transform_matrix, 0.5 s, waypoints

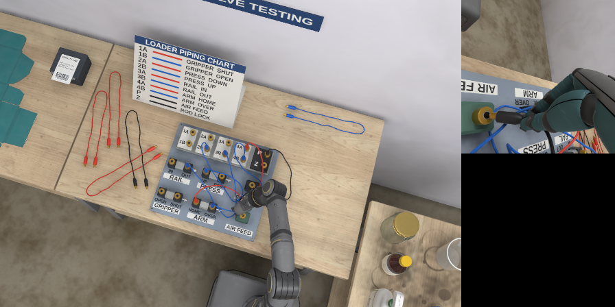R 390 183 107, 16 16 -97, -71 71 0, 0, tips 14 33 106, 14 46 106, 5 37 57. Base. Camera 33 139 1957, 28 7 -96, 29 -96 2
matrix: -0.687 -0.707 0.165 0.390 -0.689 0.707 0.160 0.183 -0.229 -0.004 -0.973 0.107; gripper: 0.000; thumb: 0.014 0.033 0.106; index: 0.014 0.046 0.106; middle: 0.005 0.037 0.057
base: 0.000 0.000 0.000

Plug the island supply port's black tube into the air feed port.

matrix: -0.687 -0.707 0.165 0.389 -0.689 0.707 0.159 0.181 -0.229 -0.004 -0.973 0.101; thumb: 0.013 0.044 0.103; index: 0.015 0.036 0.103; middle: 0.005 0.037 0.056
